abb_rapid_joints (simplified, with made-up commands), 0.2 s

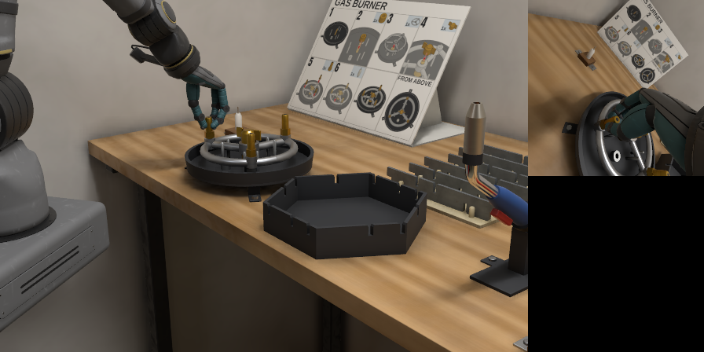R joints 78 6 59 127 -42 19 50, 443 -150 942, -1 1 -100, 83 -56 -2, 4, tips 13 32 104, 18 51 105, 3 47 105. Torso joints 524. Base. Camera -659 -649 1255, 89 32 -33, 33 -94 -2
MoveAbsJ [77.6,5.6,59.2,126.8,-41.6,19.4,49.7], v10, fine, tool0;
g_MoveTo 3.7;
Set_thumb [12.8,32.5,103.5];
Set_index [17.8,50.8,105.2];
Set_middle [2.7,46.7,104.9];
Set_torso [523.5];
Set_base [0.0,0.0,0.0];

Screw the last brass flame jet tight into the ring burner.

MoveAbsJ [61.4,9.5,51.7,123.0,-59.1,39.4,90.8], v400, fine, tool0;
g_MoveTo 0.0;
Set_thumb [14.3,43.2,99.6];
Set_index [16.9,39.9,101.2];
Set_middle [3.4,41.8,102.8];
Set_base [-0.2,0.1,0.0];
